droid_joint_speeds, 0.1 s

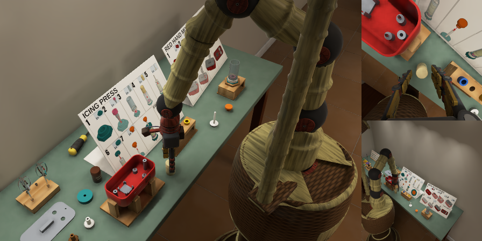R joints -39 5 46 110 -1 18 161, 340 252 930, 1 0 -100, 86 -51 1, 57. Torso joints 327. Base. Camera -315 750 1960, 54 -45 -71, -63 -77 1

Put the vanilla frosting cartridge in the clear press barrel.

[0.00, 0.01, -0.01, -0.01, 0.00, 0.02, 0.00, 0.75, 0.000, 0.000, 0.000, 0.00]
